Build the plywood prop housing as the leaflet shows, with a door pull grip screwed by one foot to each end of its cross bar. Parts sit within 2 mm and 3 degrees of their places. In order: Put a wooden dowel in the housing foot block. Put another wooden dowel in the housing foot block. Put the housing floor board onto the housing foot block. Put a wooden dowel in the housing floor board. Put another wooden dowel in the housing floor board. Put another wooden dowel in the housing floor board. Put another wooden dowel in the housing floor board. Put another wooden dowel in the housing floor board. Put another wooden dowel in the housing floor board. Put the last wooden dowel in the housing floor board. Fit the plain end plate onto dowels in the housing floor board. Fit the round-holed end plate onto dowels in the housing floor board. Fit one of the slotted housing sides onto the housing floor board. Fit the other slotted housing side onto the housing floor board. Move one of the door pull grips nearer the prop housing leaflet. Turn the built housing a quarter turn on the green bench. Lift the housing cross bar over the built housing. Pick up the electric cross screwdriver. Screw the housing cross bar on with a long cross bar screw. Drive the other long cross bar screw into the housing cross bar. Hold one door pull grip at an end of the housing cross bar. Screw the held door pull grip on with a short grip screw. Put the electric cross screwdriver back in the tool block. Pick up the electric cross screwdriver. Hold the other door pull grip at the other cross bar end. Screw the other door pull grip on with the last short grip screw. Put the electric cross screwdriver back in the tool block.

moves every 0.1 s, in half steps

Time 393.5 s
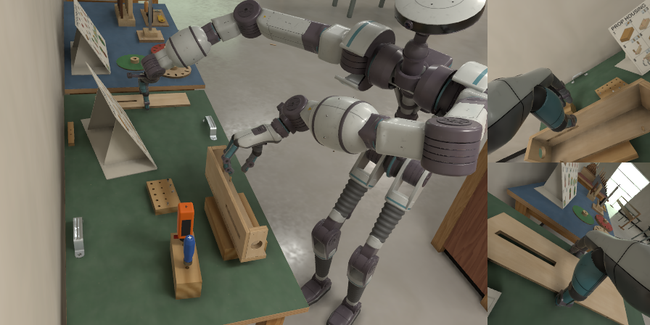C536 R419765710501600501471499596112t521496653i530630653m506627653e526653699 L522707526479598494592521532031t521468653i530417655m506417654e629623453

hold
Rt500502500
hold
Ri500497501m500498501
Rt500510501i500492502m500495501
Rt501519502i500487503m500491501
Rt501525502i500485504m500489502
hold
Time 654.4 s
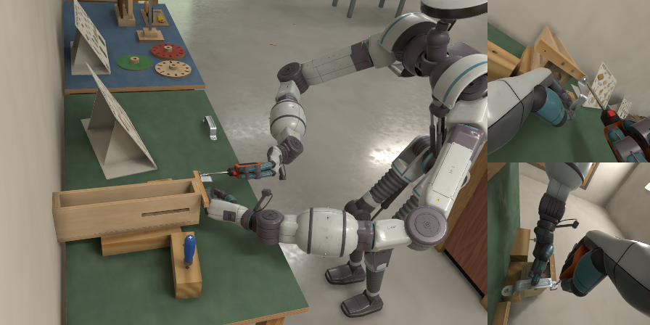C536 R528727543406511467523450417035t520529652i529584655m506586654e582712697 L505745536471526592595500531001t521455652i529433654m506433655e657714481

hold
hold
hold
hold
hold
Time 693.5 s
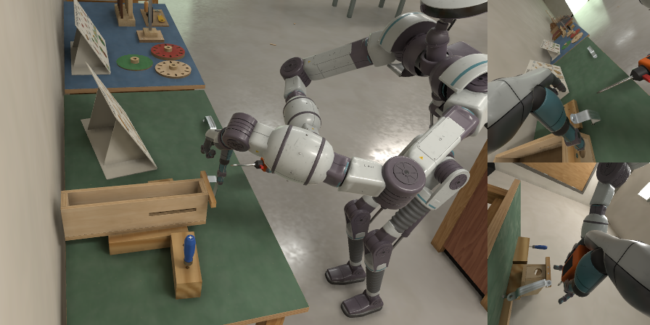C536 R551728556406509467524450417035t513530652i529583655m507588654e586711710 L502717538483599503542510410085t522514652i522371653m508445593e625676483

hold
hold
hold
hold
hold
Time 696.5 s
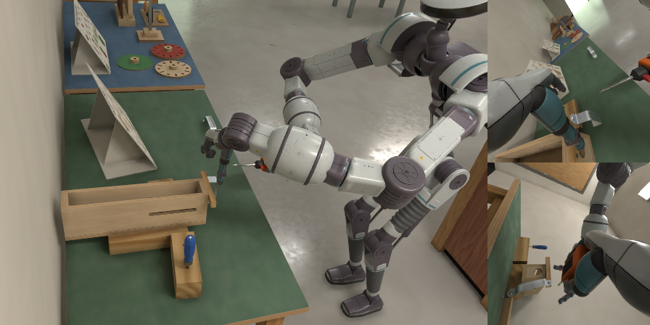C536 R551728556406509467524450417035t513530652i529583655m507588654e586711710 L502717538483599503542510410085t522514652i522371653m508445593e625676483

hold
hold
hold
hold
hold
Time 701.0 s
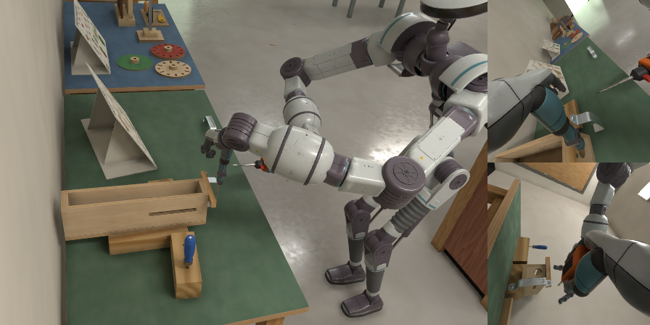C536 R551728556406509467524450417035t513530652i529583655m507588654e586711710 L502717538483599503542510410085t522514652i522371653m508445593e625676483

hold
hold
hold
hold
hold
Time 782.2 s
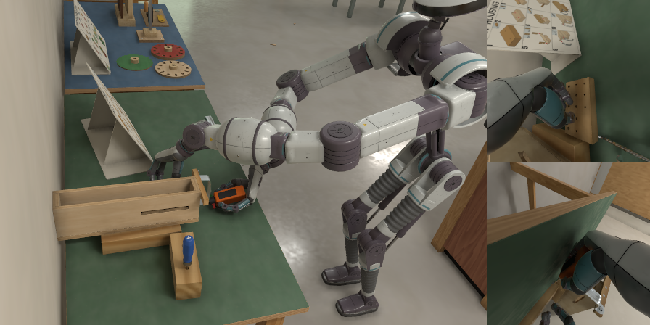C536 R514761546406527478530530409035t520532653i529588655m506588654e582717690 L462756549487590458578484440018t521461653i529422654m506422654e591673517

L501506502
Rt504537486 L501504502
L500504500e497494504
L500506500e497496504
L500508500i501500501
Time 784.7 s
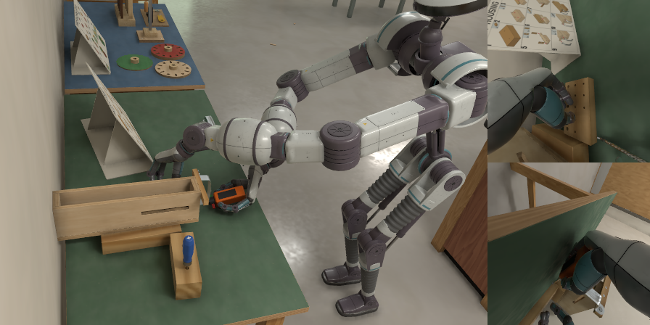C536 R514760546406527478530530409035t521532653i529588655m506588654e581717689 L462757550486590459578484440018t521461653i530423655m506422654e591673518

hold
L500512500
L500516500
L502518499i501496501
L501522497
R495500498
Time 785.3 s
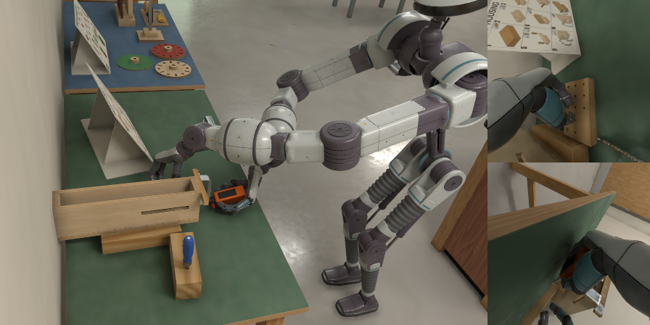C536 R514760546406527478530530409035t521532653i529588655m506588654e581717689 L462757550486590459578485440017t521461653i530425654m506422654e591674518

hold
R492500497 Li502493502
R490502498
hold
Li502492502
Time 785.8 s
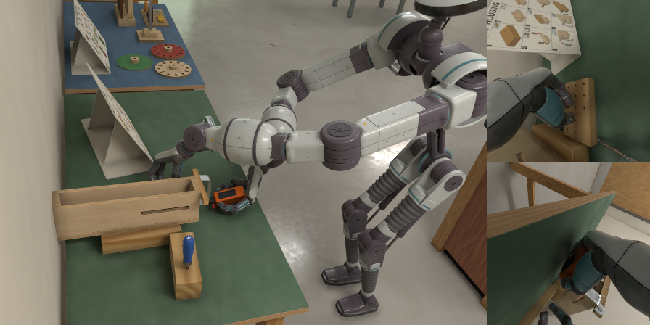C536 R513760546406527478530530409035t521532653i529588655m506588654e581717689 L462757550486590459579485440017t521461653i530424654m506422654e591674518

hold
L504522498
hold
Li501492503
hold
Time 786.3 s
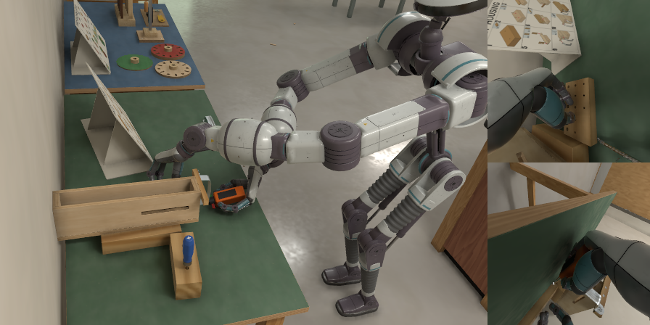C536 R513760546406527478530530409035t521532653i529588655m506588654e581717689 L462757550485590459579485440018t521461653i530424654m506422654e591674518

Li501492503
Li502491502
R496502500
R498502501
R498502501 Li502490502
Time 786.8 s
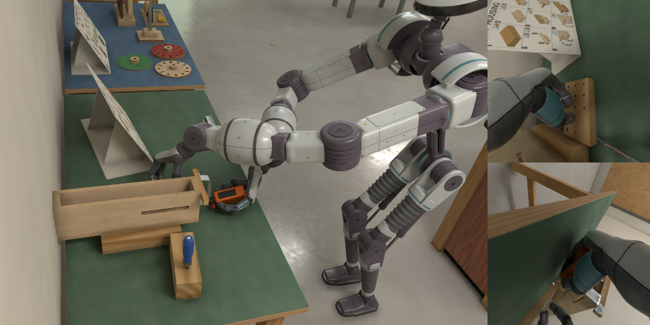C536 R513760546406527478530530409035t521532653i529588655m506588654e581717689 L462757550485590459579485440017t521461653i530424654m506422654e591674518

R498500501
hold
Li502489503
hold
hold
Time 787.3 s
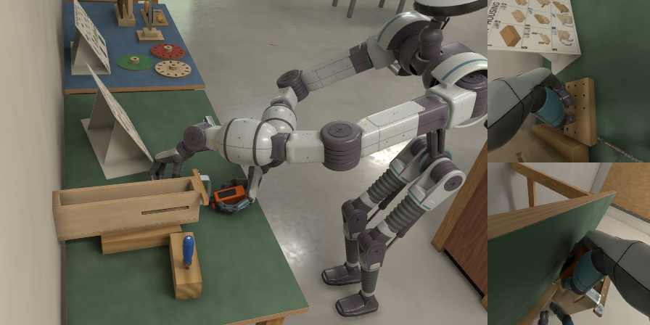C536 R514760546406527478530530409035t521532653i529588655m506588654e581717689 L462757550486590459579485440018t521461653i530424654m506422654e591674518

Li502489503
hold
R496504497
R495504498 Li502488503
hold
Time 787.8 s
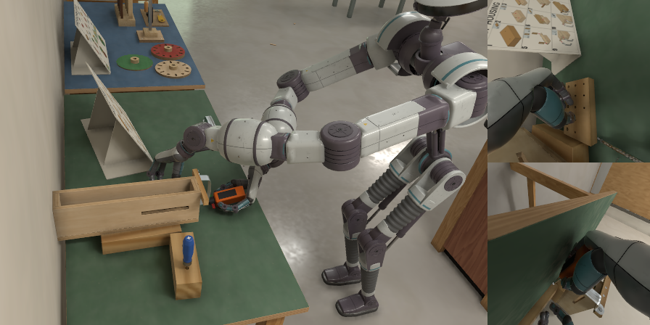C536 R514760546406527478530530409035t521532653i529588655m506588654e581717689 L462757550486590459579485440018t521461653i530424655m506422654e591674518

hold
R496504500
R496506500
R496506500
R496506500
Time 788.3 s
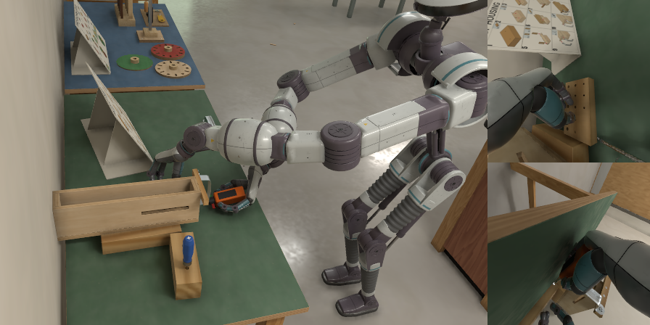C536 R514761546406527478530530409035t521532653i529588655m506588654e582717689 L462757550486590459579485440018t521461653i530423655m506422654e591674518

R493506499
R490506498
R488504497 Li501488502
hold
R488506499
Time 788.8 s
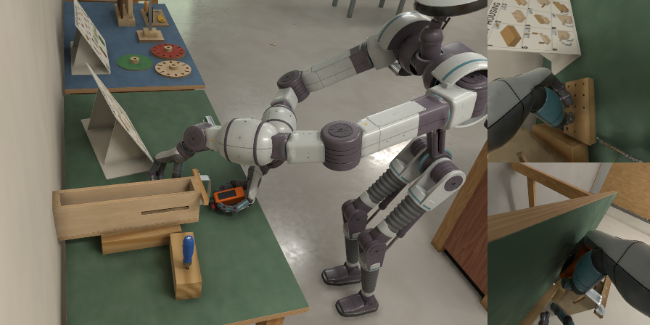C536 R513761546406527478530530409035t521532653i529588655m506588654e582717689 L462757550486590459579485440018t521461653i530422655m506422654e591674518

Li502489502
hold
hold
hold
hold
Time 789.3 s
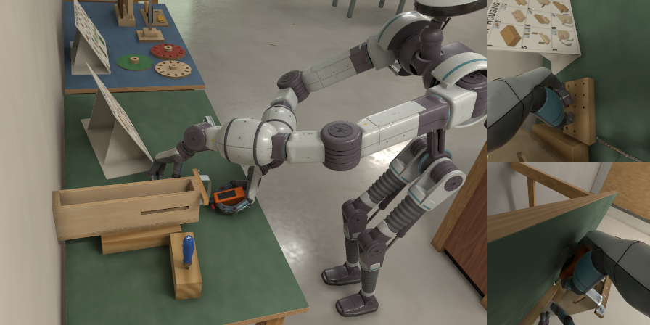C536 R513761546406527478530530409035t521532653i529588655m506588653e582718689 L462757550485590459579485440019t521461653i530422654m506422654e591674518

R496502500 Li502490503
R498500501
R498502501 Li502490503
hold
hold
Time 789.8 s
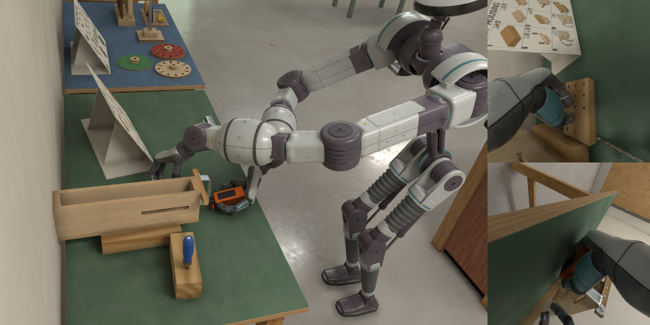C536 R513761546406527478530530409035t521532653i529588655m506588654e582717689 L462757550485590459579485440018t521461653i530423655m506422654e591674518

hold
R500500500 L502518499
R504498503 L502514499
R506496504 L502510499
R509496505 L500506500i502490502
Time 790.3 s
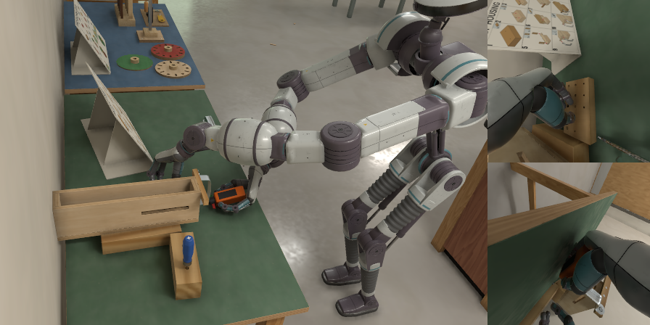C536 R514761546406527478530530409035t521532653i529588655m506588654e582717690 L462756549486590459578485440019t521461653i530422655m506422654e591673517

R509494505 L500506500i502491501
R507494505
Li501494501
Li500495501
Li500496501
L501508502i500497501
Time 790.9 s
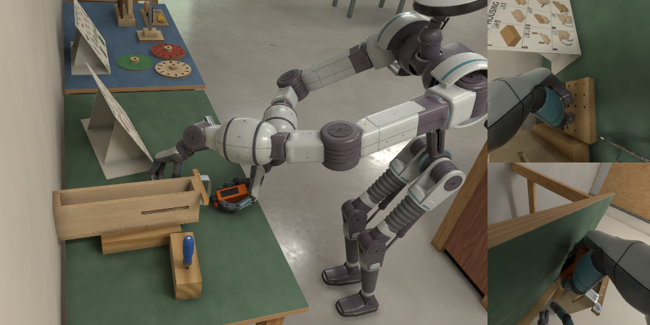C536 R516759547406527478530530409035t521532653i529588655m506588654e582717691 L462756549486590459578484440020t521461653i531419655m506422654e591673517

Li500498501
Li499498500
Li499499500
hold
R503500501 Li500499500
Li500499500
R503500501 Li501500500
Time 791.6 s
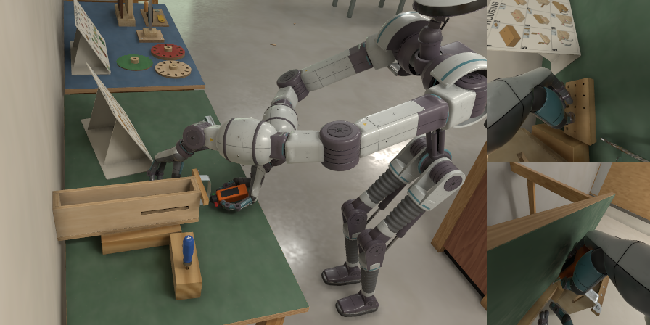C536 R516759547406527478530530409035t521532653i529588655m506588654e582717691 L462756550486590459578484440019t521461653i530420655m506422654e591673518

Li500501500
hold
Li500502500
R504496509
R509488524t502537486i501473492m500487496
R514482538 Li500501500
R516478543 Li500501500
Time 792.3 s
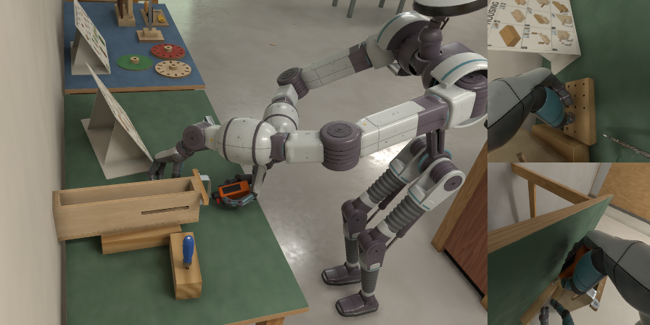C536 R518757552406527478530530409035t521532653i531588655m505589654e583716696 L462757550486590459578484440019t521461653i530422655m506422654e591673518

R515478546 L501494502
R515476546 L498474505
R515472555494500501500 L496452511
R511468574483502502500 L498438514500504500500e495466494
R506468595477502502500 L505442515501514497500t501503500i500497500m500497501e498468487
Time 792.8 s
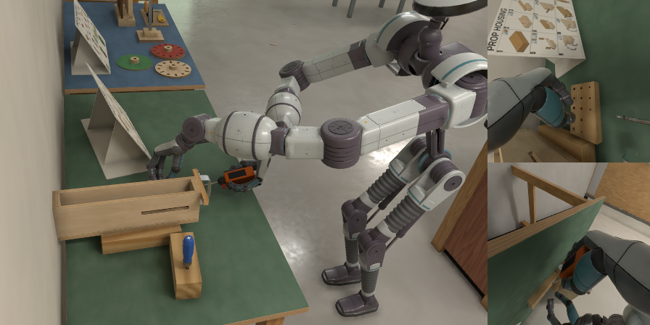C536 R521751566406526477529526408035t520532653i531588655m505589654e587715712 L462749551486590459578484439018t521461653i530423655m506422654e591669516

R495464605476502505500 L509448514503526496500t500505500i500495500m500495501
R488466608476500505500t504537487i499474492 L520462510505534496500
R485468607478500504500 L531468509505538496500t500503500
R485466607480502505500 L543470511504540494500
R487466606480502505500 L553474512504538494500
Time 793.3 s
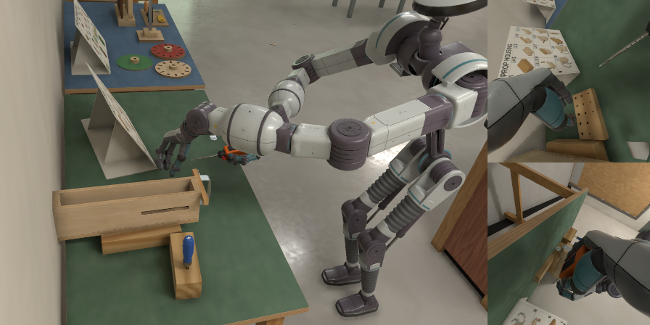C536 R518741593405518474528507404035t520532653i531588655m505589654e605716737 L467738555478591466556483419028t521466653i530418655m506417655e594666508

R488466608480502505500 L561478515505538496500
R486466609480502505500 L563480516506540495500e528500458
R487466606479502503500 L568484516505540493500e527500460
R488466605479502503500 L570486517505538493500e527502463
R490468605478502504500 L576494519503538492500
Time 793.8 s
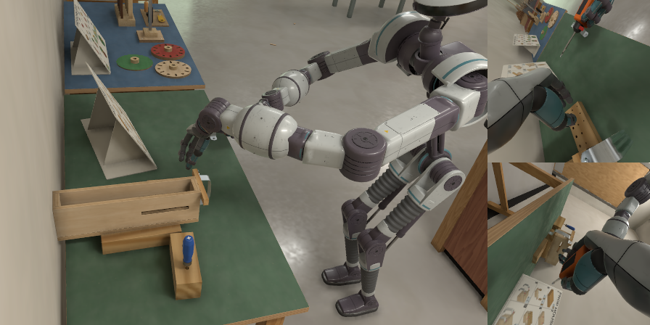C536 R515733618405512472527492404035t520532653i531588655m505589654e626717753 L482732560471593477528485405028t521466653i530418655m506417655e602666497

R489466601476502505500 L576492519504540494500
R491472587478504504500t505537486 L578492520505540493500
R494480565482504504500 L578498520505538493500e525510473
R494488538488504503500 L577498521505538493500e520506477
R496494515495502503500 L576502519504540494500e518508482
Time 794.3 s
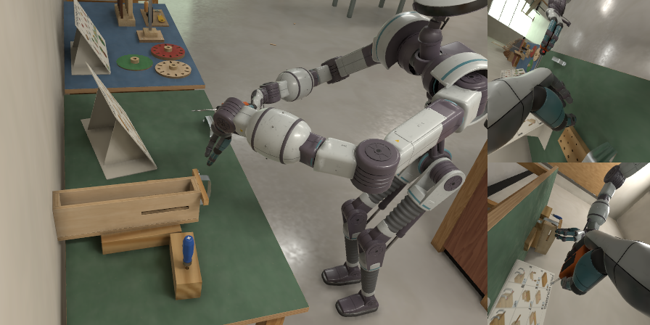C536 R513725641404504472526475407035t521532653i531588655m505589654e642722757 L503731566469595491490488401028t521466653i530418655m506417655e609669489

L574502520504540494500e515512486
L574504520503540492500e513512489
L571510519505538491500e510514493
R500498500 L567510519505538493500e509512496
L564512518504540494500
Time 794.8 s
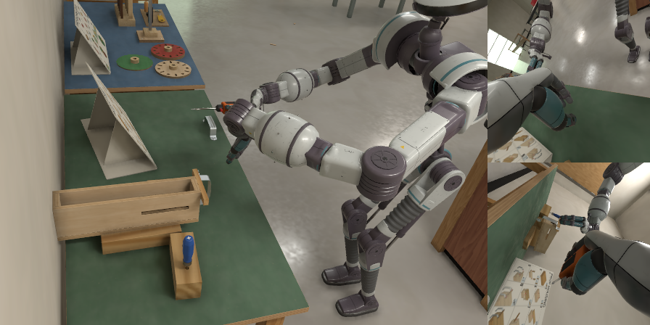C536 R513725641404503472526474407035t521532653i531588655m505589654e643723756 L522732572472596505456492410028t521466653i530418655m506417655e613671485

L560516518504540494500
L553520517504540494500
L547524515504540494500
L542528513504538494500
L535530512504536494500e485512520
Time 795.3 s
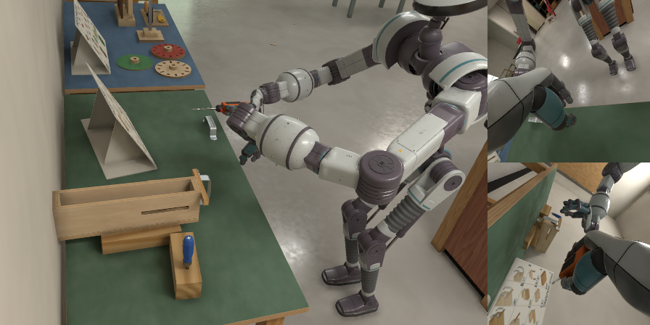C536 R513725641404503472526474407035t521532653i531588655m505589654e643724756 L535736576480596517428497431028t521466653i530418655m506417655e613676487

L525530510502532495500
L514524506500524496500
L508518503501514497500
L503508501501506497500
hold
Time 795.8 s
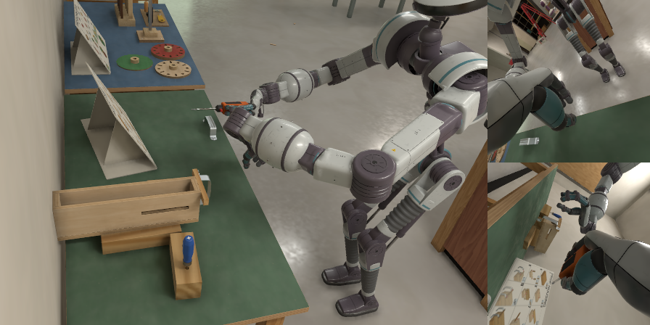C536 R513725641404503472526474407035t521532653i531588655m505589654e643723756 L539742578486597522416500445028t521466653i530418655m506417655e611678491

hold
hold
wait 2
R502496499
hold
hold
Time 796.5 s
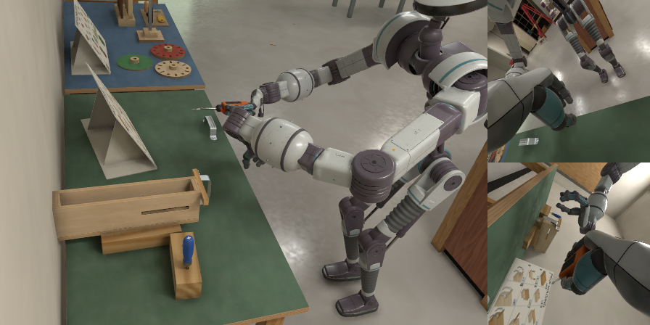C536 R513725641404503472526474407035t521532653i531588655m505589654e643723756 L539742578487597522416501445028t521466653i530418655m506417655e610678491

hold
hold
B502497497
B504492492
B508485486
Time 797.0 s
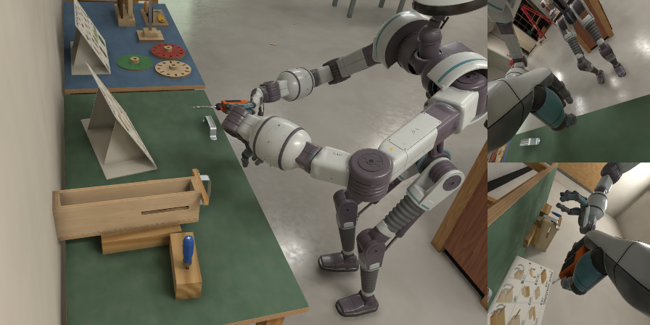C536 R512725645404503474525475406035t521532653i531588655m505589654e643723758 L538742581487597522416501446028t521466653i530418655m506417655e608678493

Rt505537486i498474492m501487496 B511479481
R496502506 B513474477
B515470473
B517466469
B518463467
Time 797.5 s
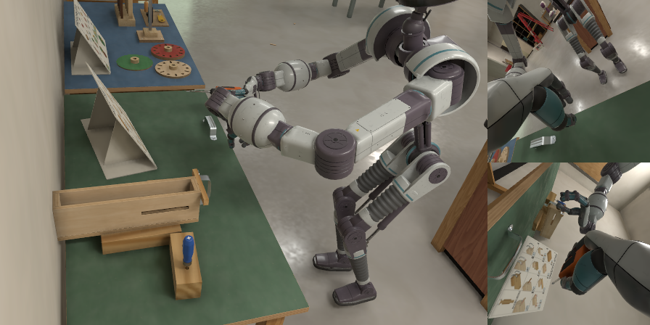C536 R505725677402503483516475405035t522532653i530588655m506588654e646723775 L524742611489597523411501454028t521466653i530418655m506417655e588678514

B519462466
B519462466
B518463466
B517465468
B516468470
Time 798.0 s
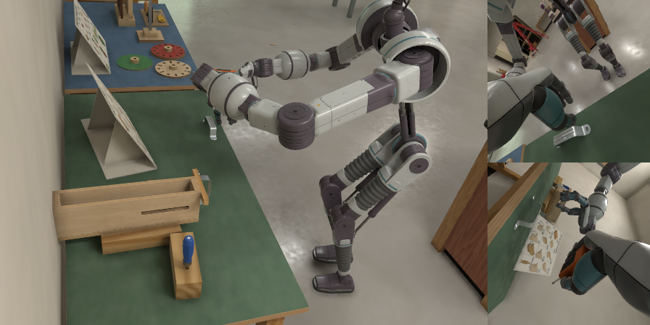C536 R500725717400503494505474403035t522532653i530588655m506588654e652723798 L512742650492597524406501466028t521466653i530418655m506417655e563678546

B514472474
B512477479
B509483484
L502498495501500502500 B506489489
B503495494
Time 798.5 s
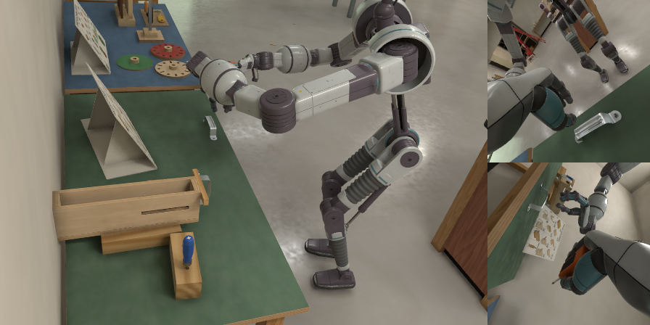C536 R500725739400503501499474403035t522532653i530588655m506588654e657723811 L507742670493597524404500472028t521466653i530418655m506417655e551678566

hold
hold
hold
L501500502
hold
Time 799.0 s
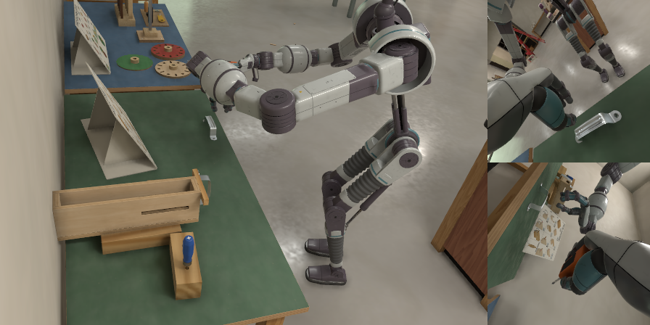C536 R500725738400503501498474403035t522532653i530588655m506588654e658723811 L507742670493597525404500472028t521466653i530418655m506417655e550678566

hold
hold
hold
L508518503
L512536507
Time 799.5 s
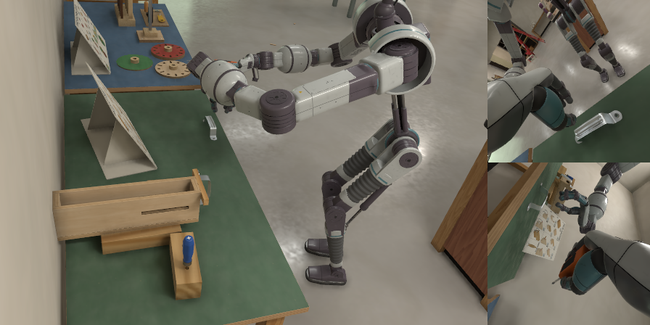C536 R500725738400503501498474403035t522532653i530588655m506588654e658723811 L508744670493597524404500472028t521466653i530418655m506417655e550679566

L518550509
L515550508502498499500
Rt503537487 L509550505e506520504
L500542500
L489522496
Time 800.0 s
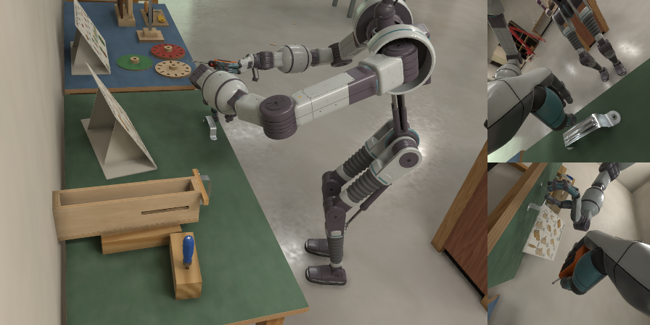C536 R500725738400503501498474403035t522532653i530588655m506588654e658723811 L510756672493597525404501471028t521466653i530418655m506417655e552684567

L482506495
L477494493
L477494493
L477494493
L474494492
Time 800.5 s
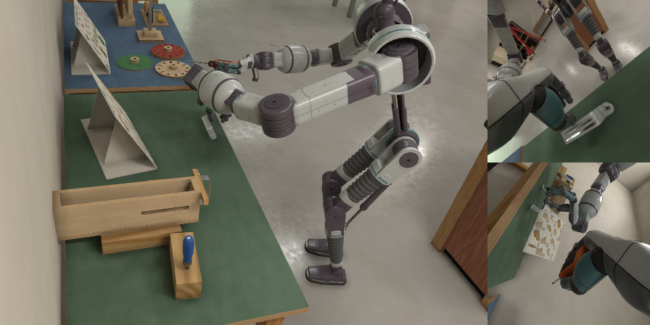C536 R500725738400503501498474403035t522532653i530588655m506588654e658723811 L504755670493596525404501471028t521466653i530418655m506417655e551685570

L469494491
L464492490
L461490492e486486518
L460490490e487484519
L459490489e487486519
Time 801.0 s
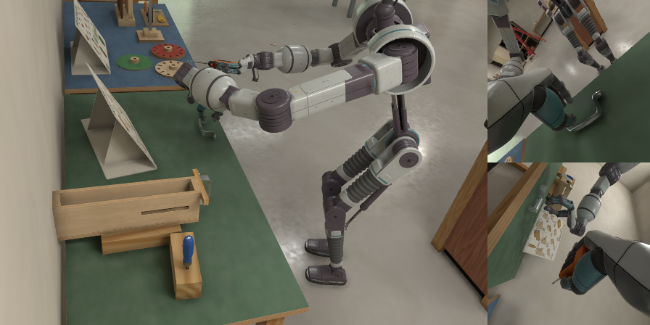C536 R500725738400503501498474403035t522532653i530588655m506588654e658723811 L494753668493597525404501471028t521466653i530418655m506417655e548682574

L458488491
Rt502538486 L461492492
L463490491
L470492492
L480494496
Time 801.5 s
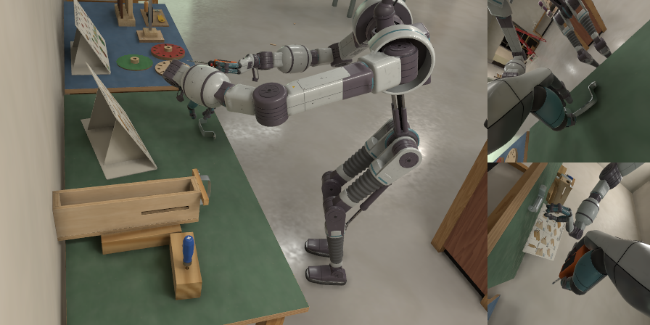C536 R500725738400503501498474403035t522532653i530588655m506588654e658723811 L485751666494597525404501471028t521466653i530418655m506417655e546680579

L488496497
hold
L497500499
hold
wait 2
L510514502500502500500
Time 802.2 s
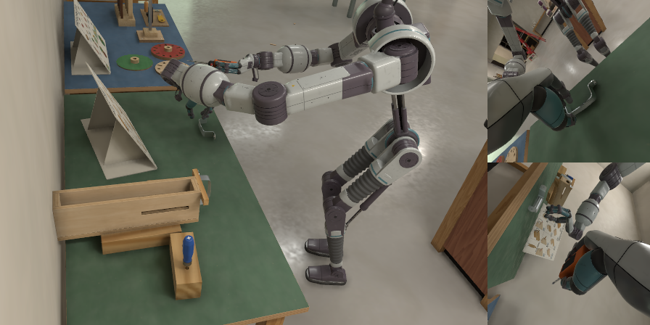C536 R500725738400503501498474403035t522532653i530588655m506588654e658723811 L484751665493597525404501471028t521466653i530418655m506417655e545680581

L520528504500504500500
L520540506500504500500
L513538505501504502500e504512503
L508538503
L504532500
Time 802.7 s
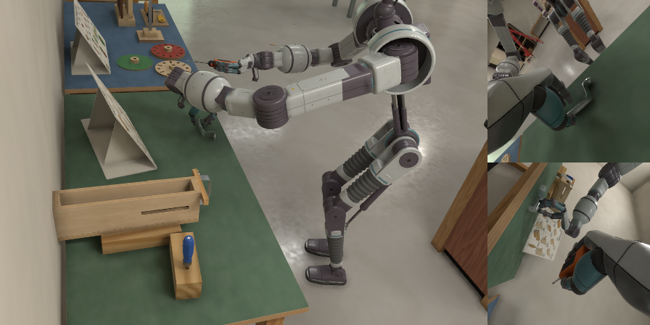C536 R500725738400503501498474403035t521532653i530588655m506588654e658723811 L487760666493596526403500474028t521466653i530418655m506417655e546684581

L502526499
L500516500
L500508500
L500506500
hold
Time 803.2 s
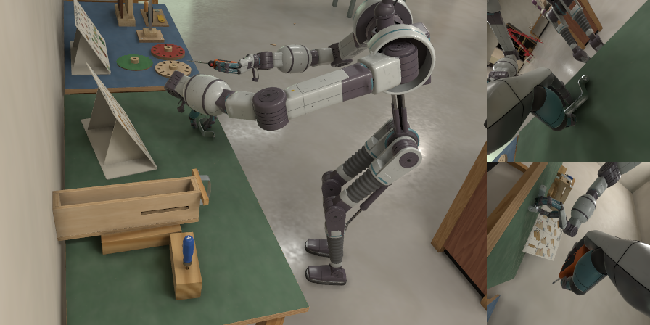C536 R500725738400503501498474403035t521532653i530588655m506588654e658723811 L487764666493596526403500474028t521466653i530418655m506417655e547686582

Lt500495500i500505500m500505500
Lt500494500i500506500m500506500
Lt500494500i500506500m500506500
Lt500495500i500506500m500506500
Lt500495500i500506500m500506500
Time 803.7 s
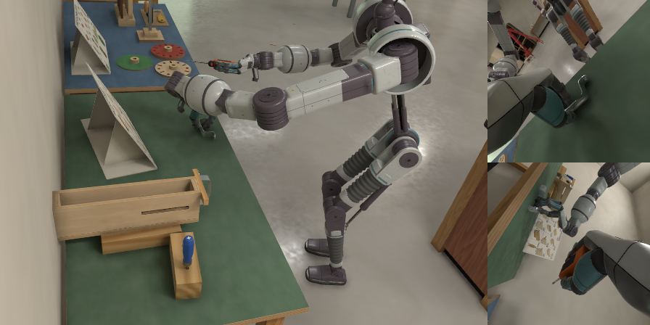C536 R500725738400503501498474403035t521532653i530588655m506588654e658723811 L487764666493596526403500474013t521459653i530426655m506425655e547686582

Lt500495500i500506500m500506500
Lt500495500i500507500m500506500
Lt500495500i500507500m500506500
Lt500499499i500503499m500502499
Lt501490497i500507497m500503498
